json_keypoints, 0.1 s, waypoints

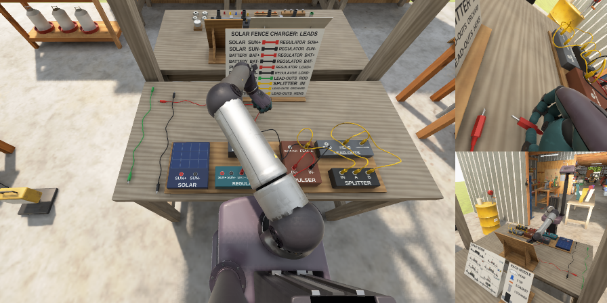R 641 -15 894, -1 0 -100, -40 -92 0, 0, tips 17 36 106, 19 57 108, 7 44 63, -10 41 57, -22 41 52. Base. Head 0 62. Camera 8 155 1642, 47 0 -88, 0 -100 0
{"arm": {"points": [642.1, -15.0, 1013.8, 645.4, -6.1, 893.7, 637.4, -24.5, 893.8], "thumb": [16.9, 36.1, 105.6], "index": [18.5, 57.3, 107.8], "middle": [6.5, 44.3, 63.3], "ring": [-9.8, 41.5, 56.8], "little": [-21.8, 41.2, 51.5]}, "base": [0.0, 0.0, 0.000], "head": [-0.001, 1.081]}

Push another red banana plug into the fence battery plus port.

{"arm": {"points": [636.0, -12.0, 1025.9, 639.3, -3.1, 905.9, 631.3, -21.4, 906.0], "thumb": [20.5, 57.3, 91.3], "index": [23.6, 36.2, 90.8], "middle": [6.5, 44.6, 62.6], "ring": [-9.8, 41.9, 56.4], "little": [-21.6, 41.5, 51.2]}, "head": [0.002, 1.077]}
